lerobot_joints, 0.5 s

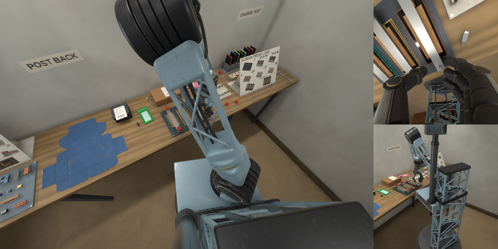R joints -49 33 -57 132 49 39 55, 529 12 93, 0 2 -100, -16 -99 -2, 39, tips 0 -32 176, 30 30 178, 0 30 178, -30 30 178. Torso joints 488. Base. Camera 8 194 805, 52 -7 -85, -14 -99 0
{"j1.pos": -48.8, "j2.pos": 33.4, "j3.pos": -56.7, "j4.pos": 131.9, "j5.pos": 48.9, "j6.pos": 39.0, "j7.pos": 54.6, "grip.pos": 26, "thumb_x.pos": 0.0, "thumb_y.pos": -32.4, "thumb_z.pos": 176.2, "index_x.pos": 30.3, "index_y.pos": 30.2, "index_z.pos": 178.1, "middle_x.pos": 0.0, "middle_y.pos": 30.1, "middle_z.pos": 178.1, "ring_x.pos": -30.3, "ring_y.pos": 30.3, "ring_z.pos": 178.1, "t1.pos": 488.5, "forward.pos": 0.0, "left.pos": 0.0, "turn_left.pos": 0.0}

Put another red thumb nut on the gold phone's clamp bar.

{"j1.pos": -32.5, "j2.pos": 38.4, "j3.pos": -54.8, "j4.pos": 122.7, "j5.pos": 48.4, "j6.pos": 43.4, "j7.pos": 44.6, "grip.pos": 27, "thumb_x.pos": 0.0, "thumb_y.pos": -32.8, "thumb_z.pos": 176.2, "index_x.pos": 30.3, "index_y.pos": 31.2, "index_z.pos": 178.1, "middle_x.pos": 0.0, "middle_y.pos": 30.3, "middle_z.pos": 178.1, "ring_x.pos": -30.3, "ring_y.pos": 31.3, "ring_z.pos": 178.1, "t1.pos": 488.3, "forward.pos": 0.0, "left.pos": 0.0, "turn_left.pos": 0.0}
